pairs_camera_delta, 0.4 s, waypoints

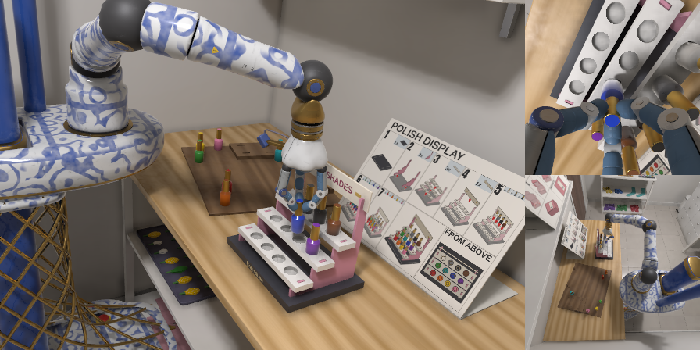R 75 56 974, -5 88 47, 86 -20 47, 10, tips 0 -13 146, 11 7 146, -11 7 146. Base. Camera 626, 10 -90 -42

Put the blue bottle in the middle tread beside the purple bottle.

position x=+4 y=+6 z=+2 rotation rx=-0.5 ry=+0.1 rz=-0.3 grip=-4 thumb thumb_x=+0 thumb_y=+19 thumb_z=-11 index index_x=-23 index_y=-14 index_z=-17 middle middle_x=+22 middle_y=-13 middle_z=-16 | base forward=+0 left=+0 turn_left=+0.0
